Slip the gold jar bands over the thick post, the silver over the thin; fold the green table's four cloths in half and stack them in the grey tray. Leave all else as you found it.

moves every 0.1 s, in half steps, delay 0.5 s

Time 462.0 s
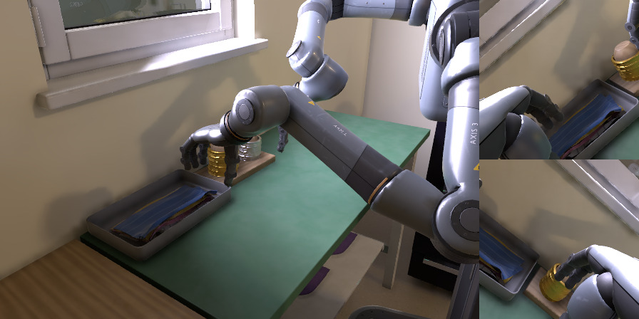C526 R510595475484598513423479560070t517503623i527590625m506590625r484590621e556521534 L480596435484598514572521434070t517497624i527410625m506410625r484410621e572582361

done
